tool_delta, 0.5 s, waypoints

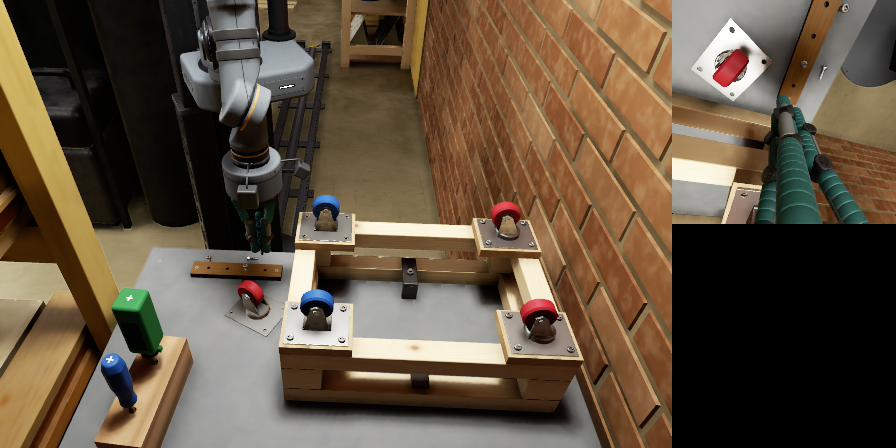R -138 668 720, 0 100 0, -86 0 51, 9. Base. Camera 775, 1 65 76, 100 -1 0

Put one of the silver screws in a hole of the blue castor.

R516447406499500528491 B500500500
